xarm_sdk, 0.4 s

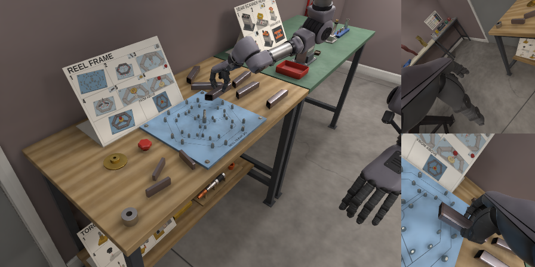R 311 -403 940, -1 0 -100, 29 -96 0, 24, tips 14 28 124, 22 66 125, 5 67 125, -12 43 55, -28 40 51. L 416 312 1035, 0 0 -100, -100 0 0, 96, tips 15 12 123, 26 -105 124, 5 -106 125, -16 -106 122, -40 -102 103. Base. Camera 951 479 1546, -42 -67 -62, -85 52 1
right.set_servo_cartesian([310.9, -402.8, 939.8, -179.8, 0.4, 16.6])
right.set_gripper_position(210)
right.move_thumb(14.2, 27.9, 123.8)
right.move_index(22.2, 66.5, 125.1)
right.move_middle(5.0, 66.7, 125.0)
right.move_ring(-11.8, 43.4, 55.2)
right.move_little(-27.8, 40.4, 51.1)
left.set_servo_cartesian([415.7, 312.4, 1034.9, -180.0, 0.1, -90.0])
left.set_gripper_position(850)
left.move_thumb(15.0, 12.0, 123.1)
left.move_index(25.9, -105.4, 124.4)
left.move_middle(5.0, -106.2, 125.3)
left.move_ring(-16.1, -106.3, 121.7)
left.move_little(-39.7, -102.0, 103.2)
base.move(0.0, 0.0, 0.0)

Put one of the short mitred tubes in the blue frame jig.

right.set_servo_cartesian([411.2, -421.9, 940.1, -179.9, 0.3, 17.4])
right.set_gripper_position(78)
right.move_thumb(18.7, 62.7, 108.7)
right.move_index(20.3, 48.0, 118.9)
right.move_middle(5.0, 48.0, 116.9)
right.move_ring(-11.6, 43.5, 55.2)
right.move_little(-27.4, 39.7, 50.7)
left.set_servo_cartesian([415.9, 312.3, 1034.8, -180.0, 0.0, -90.0])
base.move(0.1, 0.1, 0.0)
